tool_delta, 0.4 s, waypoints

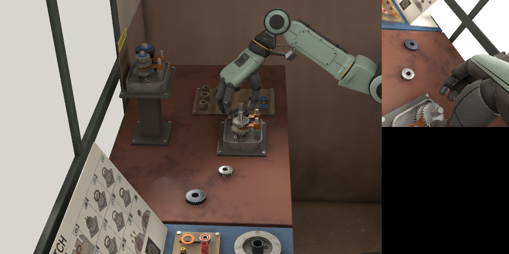R 92 948 1526, 0 100 0, -91 0 -41, 48, tips 20 22 149, 30 89 150, 8 89 150, -13 50 73. Base. Camera 1079, -3 55 83, 100 5 0

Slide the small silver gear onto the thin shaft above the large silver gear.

R543546493500500500499t499500500i500500500m500501500r500498507 B500500500
